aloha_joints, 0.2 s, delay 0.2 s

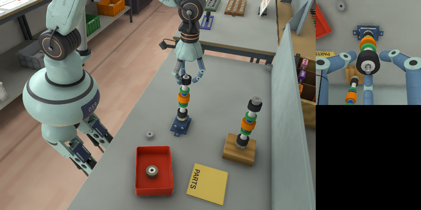R joints -2 16 96 0 59 -60, 477 17 245, 1 0 -100, 48 88 1, 45, tips 0 -31 146, 26 15 147, -26 15 147. Torso joints 267. Base. Camera 621 -718 745, -25 72 -65, 94 33 1
[-0.034, 0.271, 1.683, -0.003, 1.033, -1.039, 0.32, 0.000, -0.031, 0.146, 0.026, 0.015, 0.147, -0.026, 0.015, 0.147, 0.267, 0.000, 0.000, 0.000]

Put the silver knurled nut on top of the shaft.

[-0.034, 0.266, 1.676, -0.003, 1.046, -1.039, 0.36, 0.000, -0.033, 0.146, 0.029, 0.016, 0.146, -0.029, 0.017, 0.147, 0.267, 0.000, 0.000, 0.000]
